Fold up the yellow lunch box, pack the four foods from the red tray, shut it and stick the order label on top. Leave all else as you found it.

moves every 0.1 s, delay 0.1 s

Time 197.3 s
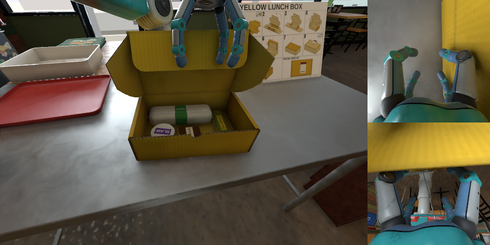C542 R514520315500596471571480433093t500446623i552500623m500552623r448500623e578474299 L507555351534594500568475431059t500536623i536500623m500464623r464500623e445482297 E500542

Rt500498500i498500500m500499500r501500500
R500494495t500503500i496500500m500496500r504500500e501494501
R500486490t500508500i489500500m500490500r510500500e505485501 Lt500501500
R501479489t500512500i484500499m500484499r516500499e506482501 Lt500501501
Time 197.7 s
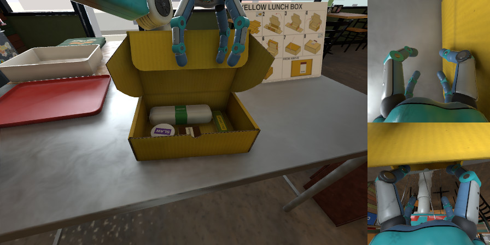C542 R514517313500596471572480433086t500450623i549500623m500549623r451500623e579471299 L507555351535594500568475431059t500536623i536500623m500464623r464500623e445482297 E500542

R501476490t500512499i483500498m500484498r517500498 Lt500500501i499500500m500501500r501500500
R503473493t500510499i487500498m500487498r513500498e505478500 L497495501t500497500i495500500m500505500r504500500
R506470496t500499501i504500501m500504501r496500501e506473500 L491489505t500492498i490500498m500510498r510500498
R513469497502500501500m500508501 L478485506501496499500t500489497i485500496m500515496r515500497
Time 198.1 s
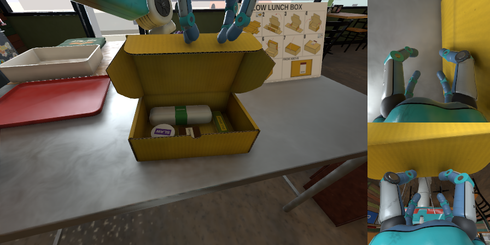C542 R515506311500596472572480433059t500462622i534500622m500534622r466500622e582462299 L505554352534594500567476430053t500534623i533500623m500467623r467500622e444481297 E500542

R523472499505500502500t500499500i506500501m500505501r495500501 L465486502501492497500t500499500i501500500m500499500r499500500
R538480502512501507500t500501500i502500500m500502500r498500500 L454486498501488495500t500503502r495500502e441480502
R552492505520501513500i498500500m500498500r502500500 L448488495500487495500t500505501i507500502m500493502r493500502
R561501506525501516500t500502500i496500500m500496500r504500500 L446487493500486494500
